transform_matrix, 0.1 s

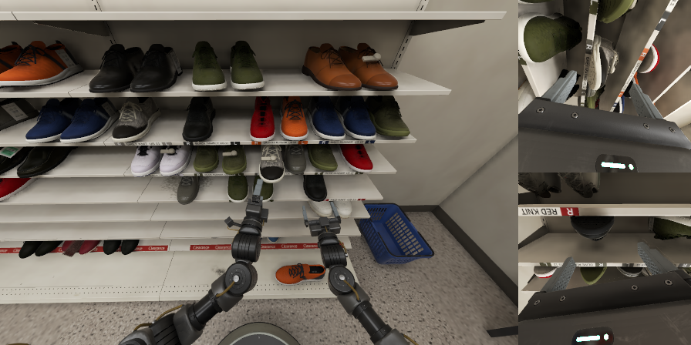R 595 -259 754, 100 0 2, 0 97 -23, 110. L 569 -5 887, 98 -19 9, -9 1 100, 94. Base. Head 0 42. Camera 134 -1 1374, 74 0 -67, 0 -100 0
right matrix: 0.017 0.003 1.000 0.595 -0.227 0.974 0.001 -0.259 -0.974 -0.227 0.017 0.754; gripper: 0.110
left matrix: 0.193 -0.092 0.977 0.569 0.981 0.014 -0.192 -0.005 0.004 0.996 0.093 0.887; gripper: 0.094
base: 0.000 0.000 0.000
head: -0.002 0.733

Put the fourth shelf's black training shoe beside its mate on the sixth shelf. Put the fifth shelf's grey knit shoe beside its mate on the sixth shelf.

right matrix: 0.005 -0.006 1.000 0.595 -0.038 0.999 0.006 -0.287 -0.999 -0.038 0.005 0.736
left matrix: 0.192 -0.100 0.976 0.569 0.981 0.023 -0.191 -0.028 -0.004 0.995 0.102 0.887
head: 0.000 0.733
